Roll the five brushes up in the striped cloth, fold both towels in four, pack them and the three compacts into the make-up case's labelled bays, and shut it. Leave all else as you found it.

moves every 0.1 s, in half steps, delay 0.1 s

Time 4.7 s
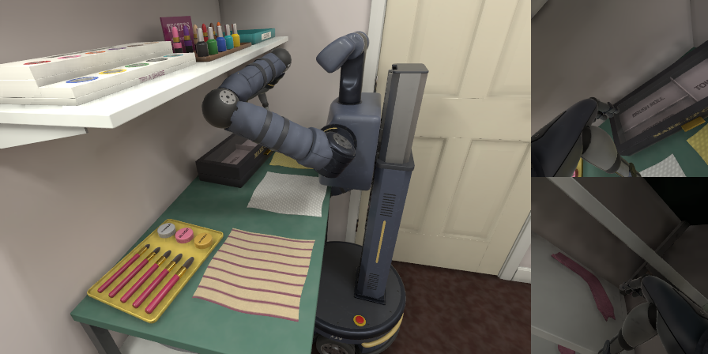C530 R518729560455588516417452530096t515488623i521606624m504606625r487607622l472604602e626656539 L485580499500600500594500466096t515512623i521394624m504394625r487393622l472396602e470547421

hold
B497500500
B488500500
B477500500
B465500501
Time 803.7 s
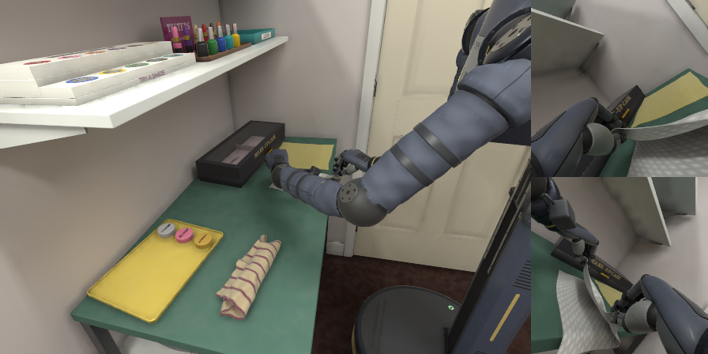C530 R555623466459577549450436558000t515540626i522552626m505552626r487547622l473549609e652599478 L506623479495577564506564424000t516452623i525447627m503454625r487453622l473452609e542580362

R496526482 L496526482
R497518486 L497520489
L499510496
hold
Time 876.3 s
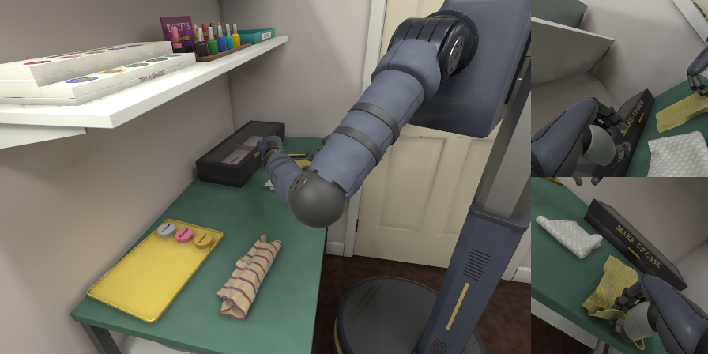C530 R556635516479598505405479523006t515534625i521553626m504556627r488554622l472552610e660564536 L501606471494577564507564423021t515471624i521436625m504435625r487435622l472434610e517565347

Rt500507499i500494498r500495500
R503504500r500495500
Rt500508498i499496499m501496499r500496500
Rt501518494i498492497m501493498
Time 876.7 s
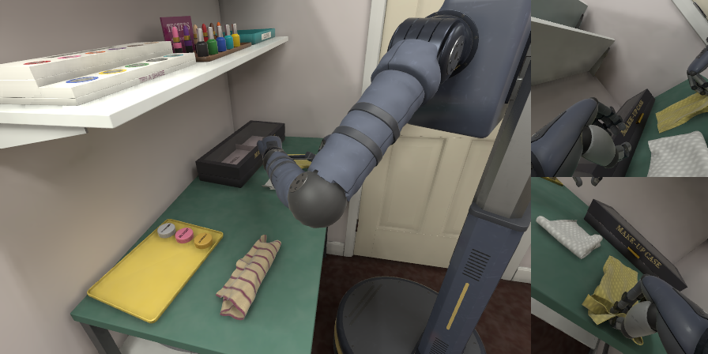C530 R556634516479598505405479523002t515535626i522549625m503555625r487549622l472549610e660564536 L501606471494577564507564424021t515471624i521436625m504435625r487435622l472434610e517565347

Rt503527489i498487494m501491497
Rt503529488i498484493m500492497
hold
hold
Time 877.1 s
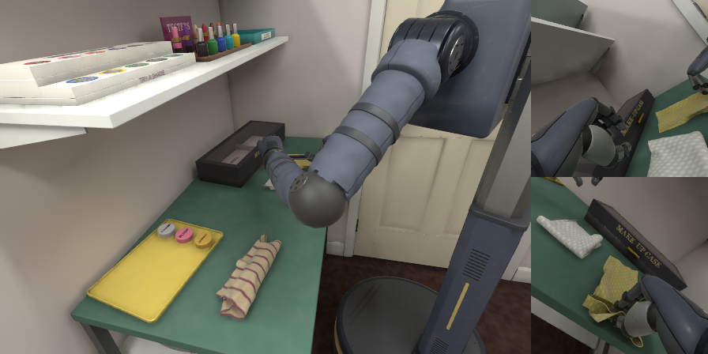C530 R556635515480598505405479523000t515538625i521550626m504551625r488547622l472549610e660564536 L501606471494577564507564424021t515471624i521436625m504435625r487435622l472434610e517565347

Rm501493497
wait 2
R500494500e496490507
R500484500e497486508
R499472501i496484493
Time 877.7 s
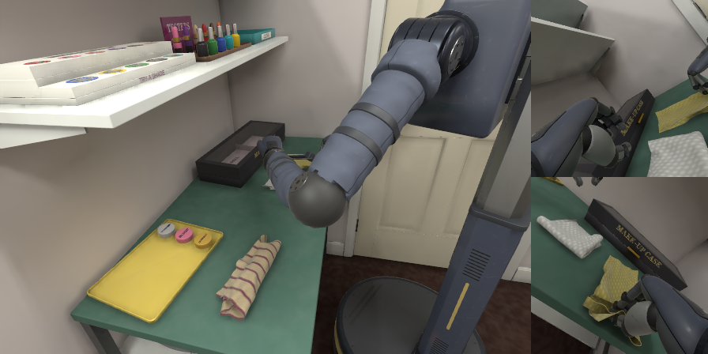C530 R557634515480598505405479523000t514539624i523549625m504551625r488547622l472549610e659563537 L501606471494577564507564423021t515471624i521436625m504435625r487435622l472434610e517565347

R499464501
R497460500
R496460501500500497500
R487460504499500493500
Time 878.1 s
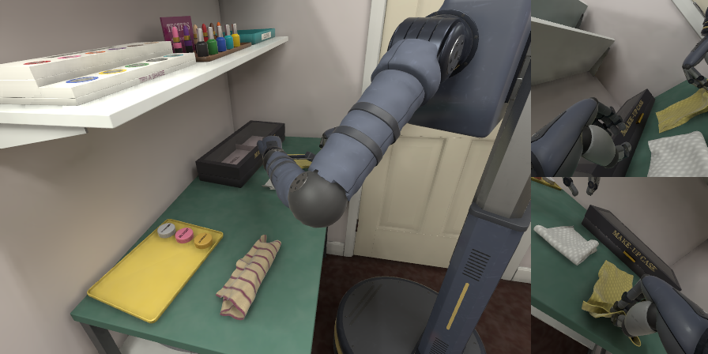C530 R556627516480598505405479524000t514540624i522549625m504551625r488547622l472549610e660560538 L501606472494577564507564423021t515471624i521436625m504435625r487435622l472434610e517565347

R479462504497500492500
R470466504497498489500
R469468506497500486500
R466472509497500486500e449468517
